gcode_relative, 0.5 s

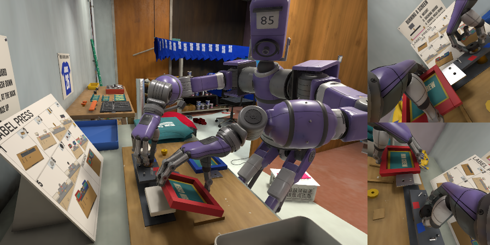R 678 35 92, 0 0 -100, 83 56 0, 28, tips 14 23 124, 24 66 125, 6 66 125, -10 40 65. L 669 223 104, 39 0 -92, -88 28 -38, 96, tips 16 20 119, 21 -110 121, 4 -109 125, -12 -109 120. Base. Camera 916 589 390, -53 -80 -29, -84 54 3

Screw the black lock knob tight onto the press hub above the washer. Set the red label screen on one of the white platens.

T1 G91 G1 X0.3 Y-0.3 Z0.1 A-0.1 B0.1 C-26.5 S11.4
T1 M100 (thumb) 1.2 10.9 -3.7
T1 M100 (index) -1.0 -6.4 -1.8
T1 M100 (middle) 0.3 -6.7 -2.1
T1 M100 (ring) 0.0 0.1 -4.1
